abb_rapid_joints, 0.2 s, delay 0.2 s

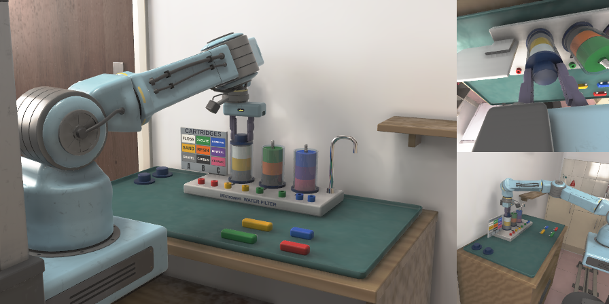R joints 14 78 72 52 142 -102 -119, 745 89 155, 1 0 -100, 8 -100 0, 35. Torso joints 538. Base. Camera -558 -664 445, 84 50 -22, 51 -86 0
MoveAbsJ [14.4,77.5,72.5,51.7,141.7,-101.5,-119.0], vmax, fine, tool0;
g_MoveTo 34.7;
Set_torso [537.5];
Set_base [0.0,0.0,0.0];

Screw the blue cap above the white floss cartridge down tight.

MoveAbsJ [11.8,75.3,63.9,47.5,147.9,-97.7,-86.4], vmax, fine, tool0;
g_MoveTo 27.0;
